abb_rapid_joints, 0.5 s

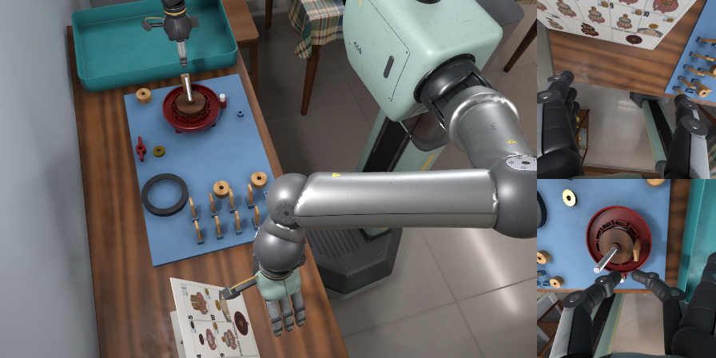R joints 111 72 -117 105 -75 10 -137, 475 -406 215, 4 15 -99, -18 -97 -16, 12, tips 0 -16 145, 23 99 132, 0 14 146, -23 99 132. L joints -40 136 36 100 -70 31 -135, 532 357 347, 0 0 -100, 0 -100 0, 126, tips 0 76 145, 23 -74 147, 0 -74 147, -23 -74 147. Torso joints 806. Base. Camera 664 555 1183, -23 -44 -87, -91 40 4
T_ROB_R: MoveAbsJ [110.8,72.2,-117.3,105.3,-74.6,10.1,-136.7], vmax, fine, tool0;
T_ROB_R: g_MoveTo 12.5;
T_ROB_R: Set_thumb [0.0,-16.0,144.8];
T_ROB_R: Set_index [23.0,99.4,132.1];
T_ROB_R: Set_middle [0.0,14.2,146.2];
T_ROB_R: Set_ring [-23.0,98.5,132.3];
T_ROB_L: MoveAbsJ [-40.2,136.3,36.4,99.7,-69.7,30.6,-134.9], vmax, fine, tool0;
T_ROB_L: g_MoveTo 126.1;
T_ROB_L: Set_thumb [0.0,75.7,144.9];
T_ROB_L: Set_index [23.0,-74.1,146.5];
T_ROB_L: Set_middle [0.0,-74.1,146.5];
T_ROB_L: Set_ring [-23.0,-74.1,146.5];
Set_torso [805.8];
Set_base [0.0,0.0,0.0];

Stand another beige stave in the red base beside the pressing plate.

T_ROB_R: MoveAbsJ [110.2,62.6,-115.5,116.8,-73.8,5.5,-97.8], vmax, fine, tool0;
T_ROB_R: g_MoveTo 14.4;
T_ROB_R: Set_thumb [0.0,-17.4,144.9];
T_ROB_R: Set_index [23.0,103.1,128.4];
T_ROB_R: Set_middle [0.0,15.5,146.2];
T_ROB_R: Set_ring [-23.0,102.5,129.4];
T_ROB_L: MoveAbsJ [-40.0,136.4,36.4,99.6,-69.9,30.8,-135.0], vmax, fine, tool0;
Set_torso [803.8];
